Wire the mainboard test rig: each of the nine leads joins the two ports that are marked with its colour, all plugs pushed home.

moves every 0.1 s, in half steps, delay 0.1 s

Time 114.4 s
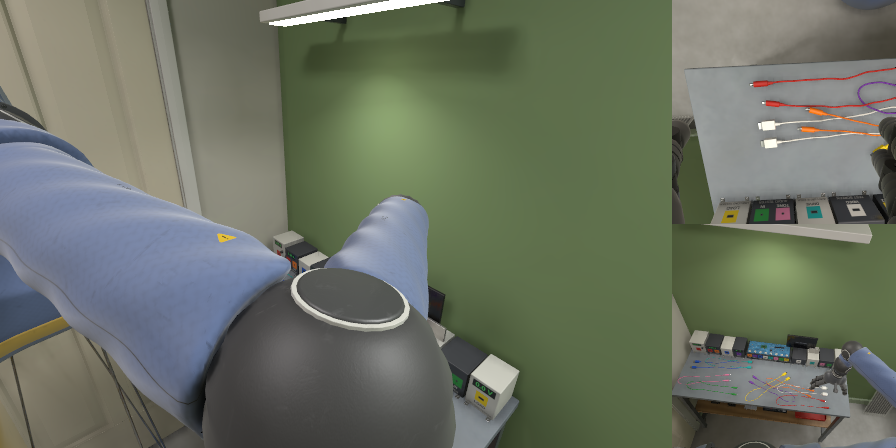C525 R525652378499600501443498582152t500408677i515590678m485590678e499541277

R496498516500494498500e511500511
R495500514498494500500
R495498514498494500500
R495498514500496500500
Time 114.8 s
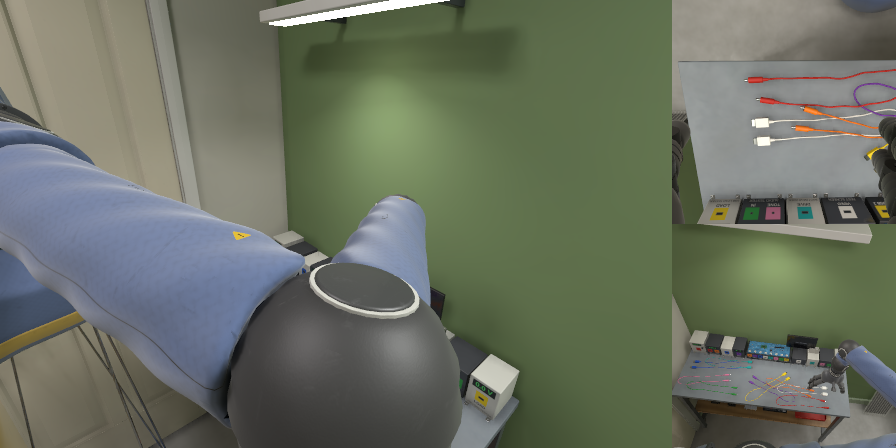C525 R525653381499600501440499580152t500408677i515590678m485590678e501541280

R495500512500496500500
R495498510500496500500
R495496510500496500500
R497496508500496498500e505498507
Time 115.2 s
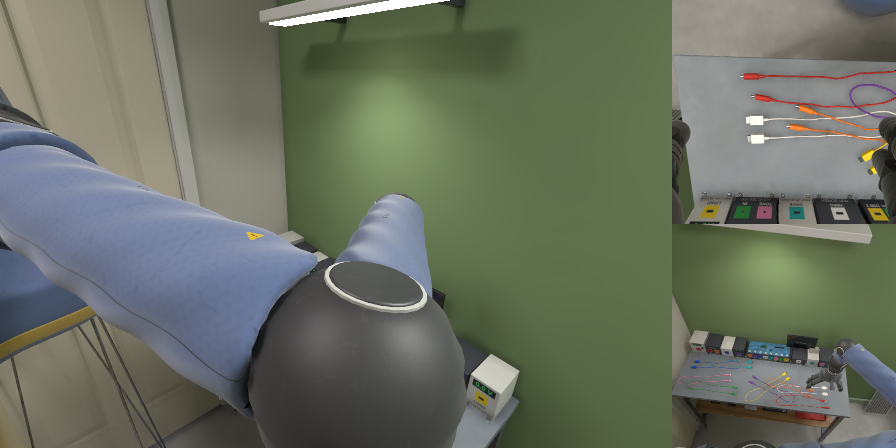C525 R525653384499600501437499578152t500408677i515590678m485590678e502543282

R497498508e505494507
R497496508500498500500
R495498506500498500500
R495498506500498500500
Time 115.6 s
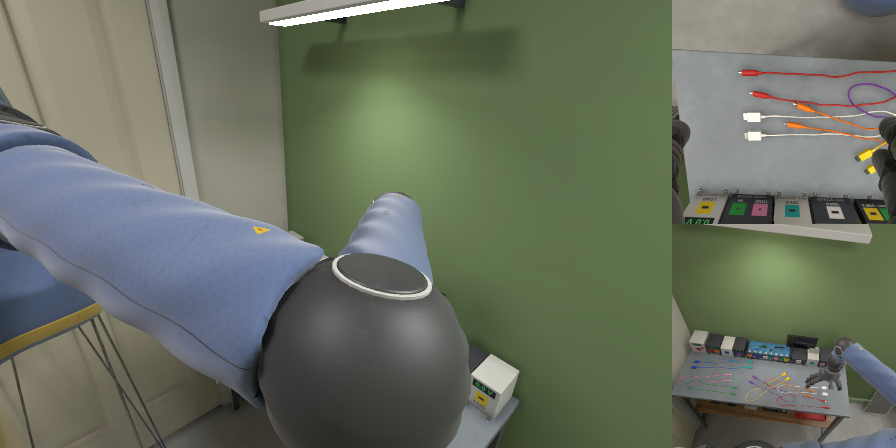C525 R525653386500600500435499576152t500408677i515590678m485590678e503542284

R495498506500498500500
hold
R498496502
hold
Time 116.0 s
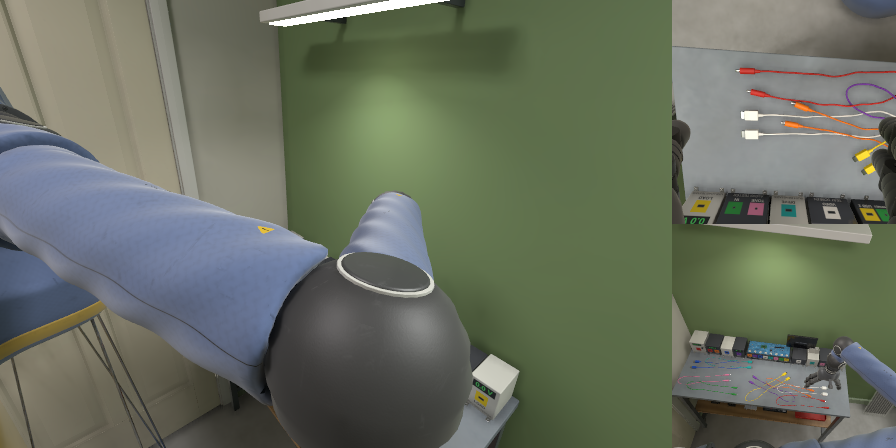C525 R524654387500600500434499575152t500408677i515590678m485590678e504542284

R496496502500498500500
hold
hold
hold
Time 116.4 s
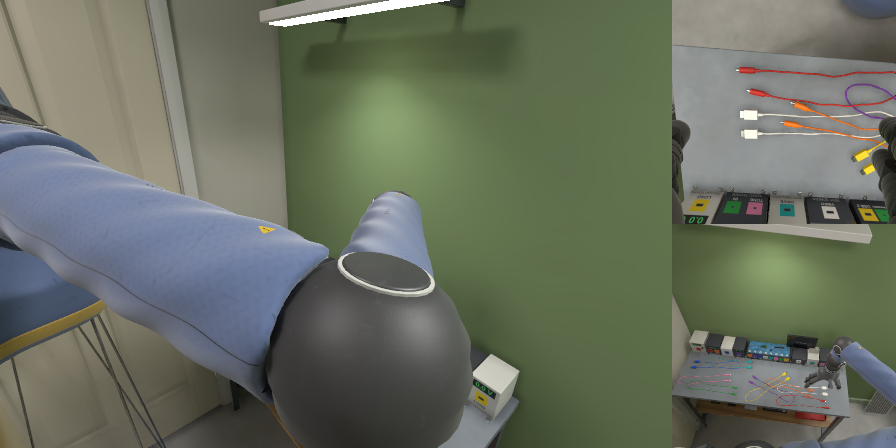C525 R524653387499600500434499575152t500408677i515590678m485590678e504543285

hold
hold
R496496498
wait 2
R482496516
R466498537
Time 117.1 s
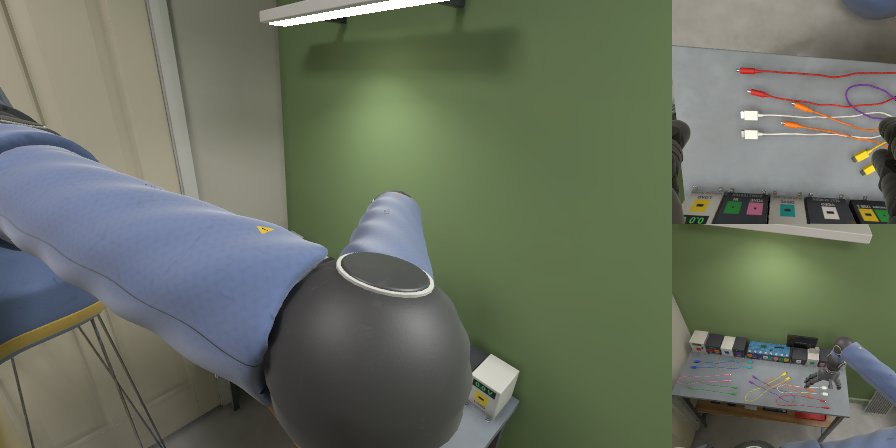C525 R523653388499600501434499575152t500408677i515590678m485590678e504543285

R450498557498500498500
R434498572
R423496585e535524572
R416496590e537524586
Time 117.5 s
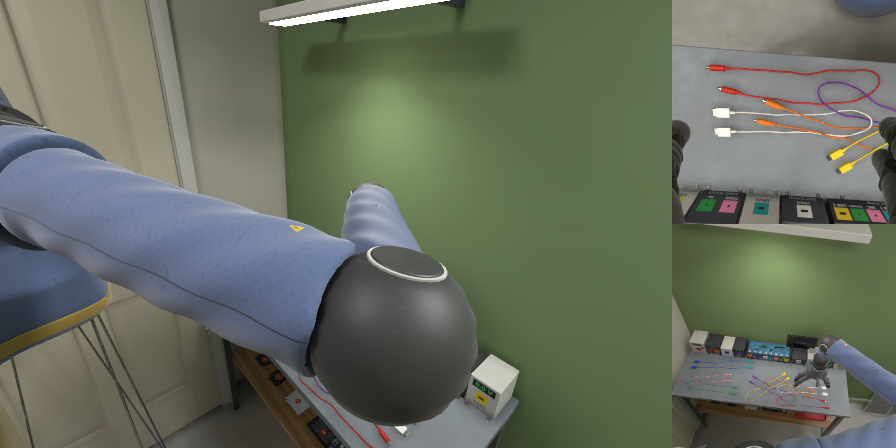C525 R513654400500600500434500575152t500408677i515590678m485590678e509546294

R416498594e538522596
R416500594e537512606
R414496594e535502610
R414496592e530498616
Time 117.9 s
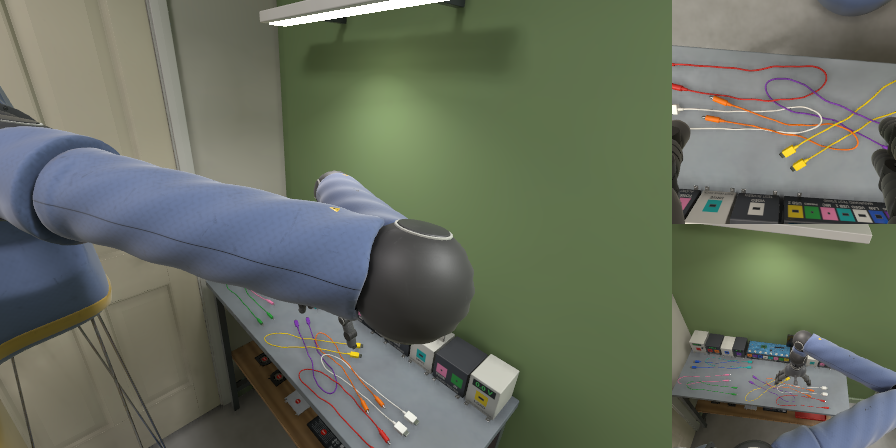C525 R495654421501600500434501575152t500408677i515590678m485590678e518551316

R414498592e523502623
R418498592e519494623
R423498585e513474622
R432498571e509452611
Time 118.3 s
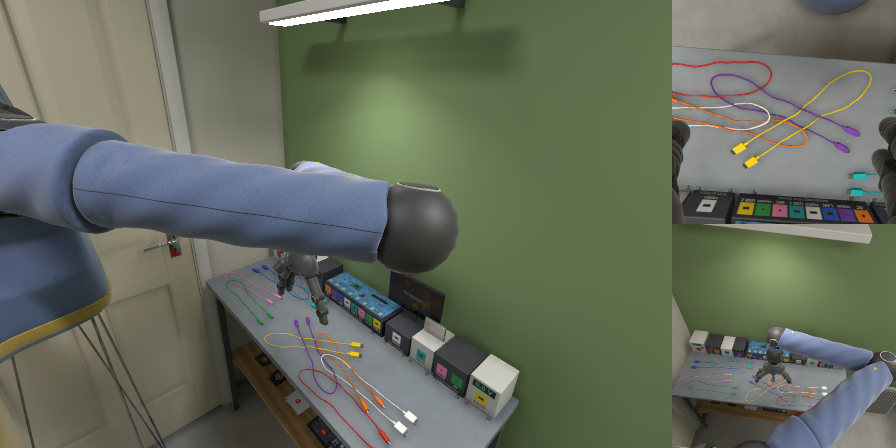C525 R477654441501600500434501575152t500408677i515590678m485590678e524550345

R448496553e503448585
R464496535e501460552
R482496516e500478520
hold
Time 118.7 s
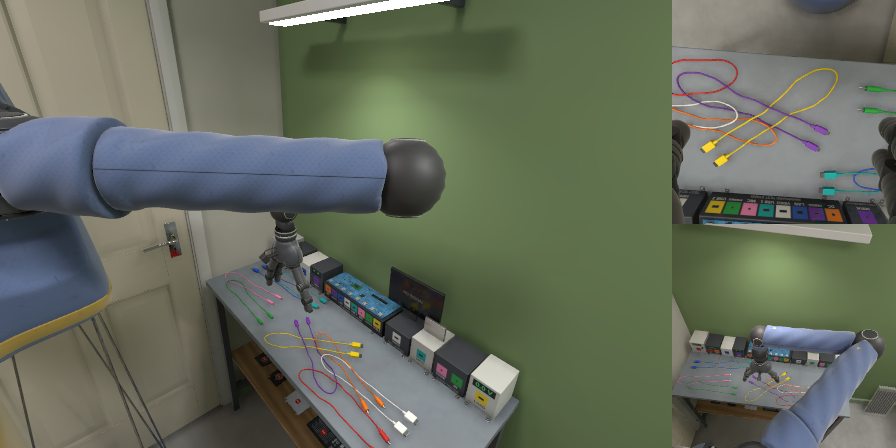C525 R468654452501600500434501575152t500408677i515590678m485590678e525540366

hold
R496498500500502500500
hold
R496496502
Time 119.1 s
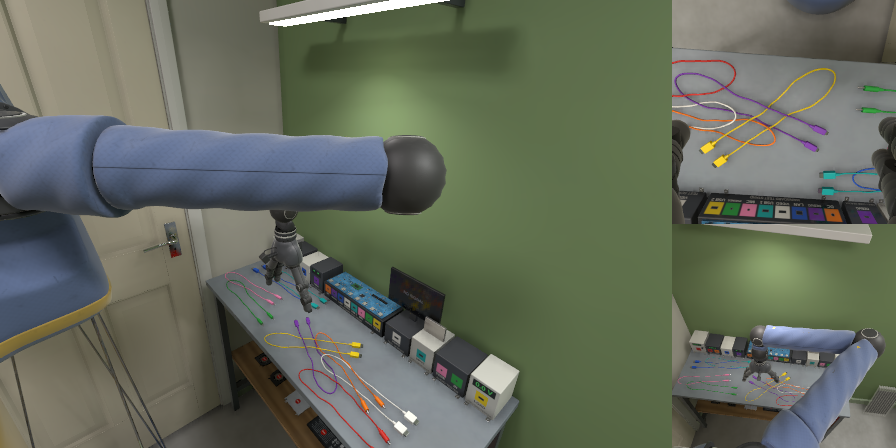C525 R468654451501600500434501575152t500408677i515590678m485590678e525539367

hold
hold
R482498516e500486520
R466498535e496468556
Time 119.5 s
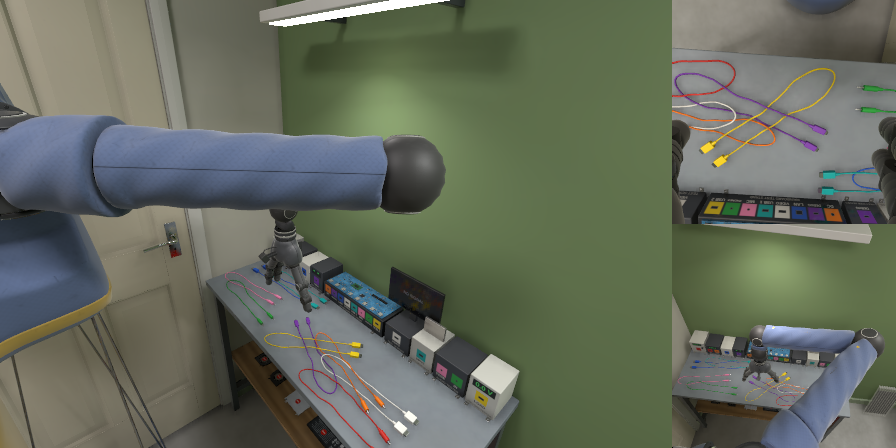C525 R467654452500600500434501575152t500408677i515590678m485590678e525539368

R446496557
R432496571
R421498582
R418496588
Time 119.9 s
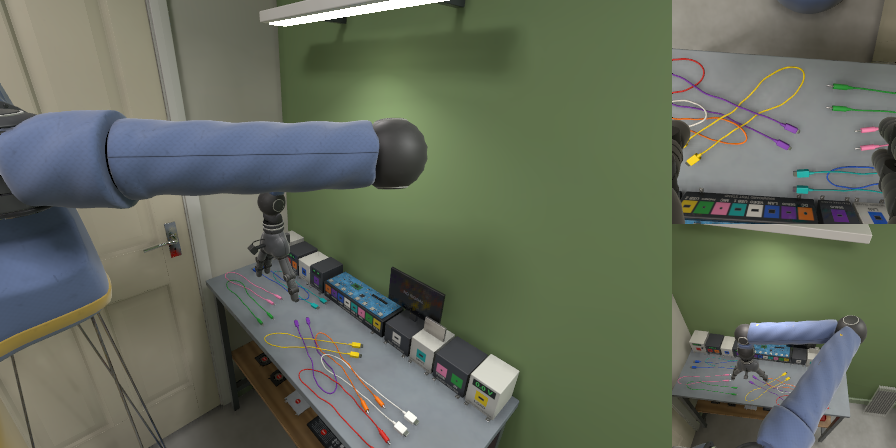C525 R456654465501600499434501575152t500408677i515590678m485590678e522535386

R416496590
R414496590
R412496591502498502500
R414496592
